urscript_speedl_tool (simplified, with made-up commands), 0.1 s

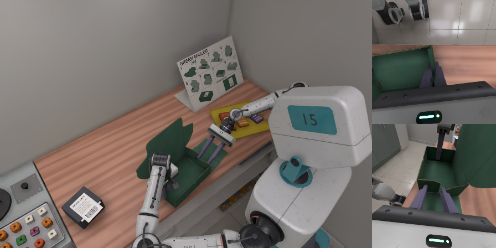R 81 1062 732, -57 56 -60, -72 1 70, 44. L -94 1076 558, 0 100 0, -68 -1 -73, 9. Base. Camera 1108, 0 74 67, 100 0 0

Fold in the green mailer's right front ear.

right: speedl(in_tool([0.013, 0.001, 0.016, 0.00, 0.00, 0.00]), a=5)
right: rq_move(167)
left: speedl(in_tool([0.000, 0.000, 0.000, 0.00, 0.00, 0.00]), a=5)
left: rq_move(255)
set_base([0.000, 0.000, 0.00])
